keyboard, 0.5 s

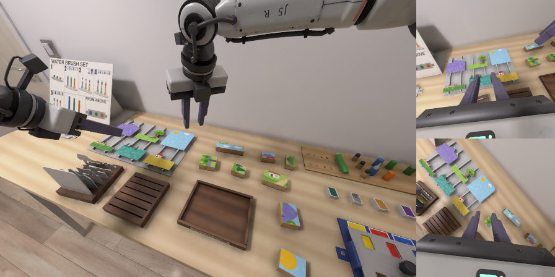R -44 243 392, -13 94 32, 93 1 37, 33. L -282 255 365, 28 71 65, 92 0 -39, 34. Base. Head -12 38. Camera 1270, 0 62 79, 100 0 0

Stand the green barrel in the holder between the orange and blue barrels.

B 0 0 -18.7
